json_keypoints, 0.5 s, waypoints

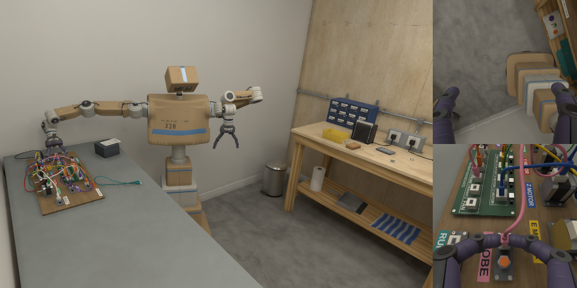R 208 -726 41, 65 30 -70, 42 -91 0, 4, tips 0 -11 129, 0 10 131. L 313 262 145, 0 0 -100, 0 -100 0, 126, tips 0 75 146, 0 -74 147. Base. Camera 1847 -171 814, -90 22 -38, 21 98 6
{"right": {"points": [129.1, -761.5, 124.5, 202.4, -714.6, 41.0, 212.6, -736.6, 41.1], "thumb": [0.0, -11.2, 129.5], "index": [0.0, 9.7, 130.8]}, "left": {"points": [313.3, 261.8, 264.7, 313.2, 188.8, 144.7, 313.0, 334.9, 144.6], "thumb": [0.0, 74.6, 146.0], "index": [0.0, -74.0, 146.6]}, "base": [0.0, 0.0, 0.000]}

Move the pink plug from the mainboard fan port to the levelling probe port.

{"right": {"points": [130.0, -761.3, 119.0, 203.4, -716.3, 34.8, 211.8, -734.5, 34.8], "thumb": [0.0, 4.1, 119.1], "index": [0.0, -16.3, 109.9]}, "left": {"points": [313.1, 262.1, 264.7, 313.2, 188.9, 144.8, 313.0, 335.0, 144.6]}}
